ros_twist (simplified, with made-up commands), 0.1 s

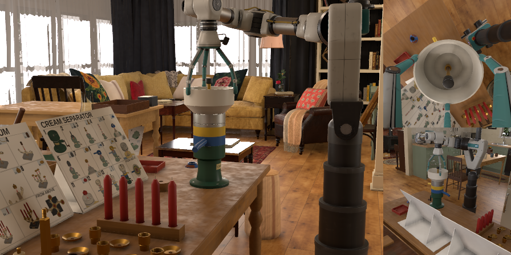R 452 -105 328, 0 -1 -100, -43 90 -1, 169, tips 0 -88 200, 79 47 199, -79 47 199. Base. Camera 63 1535 457, 26 -95 -15, -96 -26 -1

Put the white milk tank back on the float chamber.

twist: {linear: {x: -0.002, y: -0.003, z: -0.016}, angular: {x: -0.02, y: -0.01, z: 0.09}}
gripper: {position: 0.154}
thumb: {thumb_x: 0.000, thumb_y: -0.079, thumb_z: -0.013}
index: {index_x: 0.179, index_y: 0.068, index_z: -0.011}
middle: {middle_x: -0.180, middle_y: 0.067, middle_z: -0.012}
cmd_vel: {linear: {x: 0.000, y: 0.000}, angular: {z: 0.00}}
